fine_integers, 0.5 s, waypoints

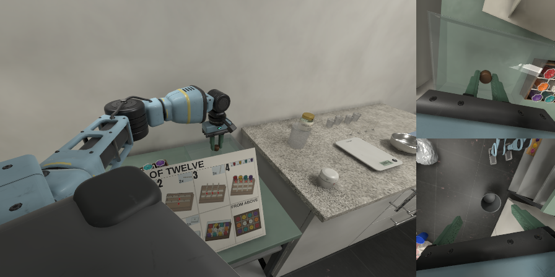R 330 -302 251, -1 1 -100, 0 100 1, 110. L 551 425 150, 1 0 -100, -91 42 -1, 25. Base. Head 42 35. Camera 92 59 600, 61 55 -57, 67 -74 0
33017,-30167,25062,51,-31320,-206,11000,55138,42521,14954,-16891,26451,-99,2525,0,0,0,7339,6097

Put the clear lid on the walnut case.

32981,-30171,25029,49,-31315,-205,11000,41485,50582,17560,-17523,26070,113,107,-11,4,1,7333,6098
